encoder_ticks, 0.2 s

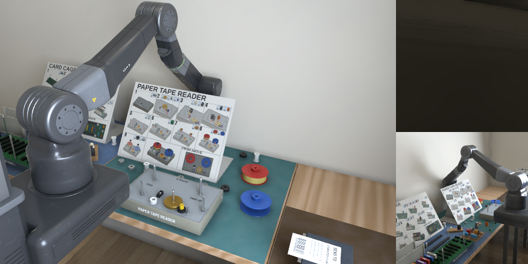R joints 7 72 56 0 52 -21, 694 -140 784, 0 0 -100, 25 -97 0, 30. Torso joints 510. Base. Camera -429 -590 1389, 82 37 -43, 42 -91 4
2124,2866,2690,2048,2637,1808,30,510,0,0,2048

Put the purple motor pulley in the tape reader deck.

2125,2867,2688,2048,2639,1807,30,510,0,0,2048
